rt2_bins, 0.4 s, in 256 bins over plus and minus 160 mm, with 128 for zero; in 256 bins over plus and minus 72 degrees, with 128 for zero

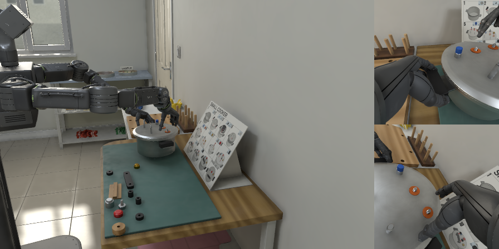R 661 -135 148, -8 11 -99, 90 44 -2, 81, tips 13 -10 103, 20 86 106, 5 88 105, -8 34 56, -18 33 50. L 610 54 90, 0 -64 -77, -100 -1 1, 61, tips 12 -10 104, 17 -83 105, 3 -84 105, -11 -79 102, -23 -79 90. Base. Camera 184 -1386 624, 40 86 -33, 91 -42 0

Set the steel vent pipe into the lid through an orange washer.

0 93 88 133 125 126 126 100 128 142 129 128 115 128 128 115 128 128 128 128 128 128 128 128 128 128 128 128 128 111 128 125 127 128 131 128 128 129 128 128 128 128 128 128 128 128 128 128
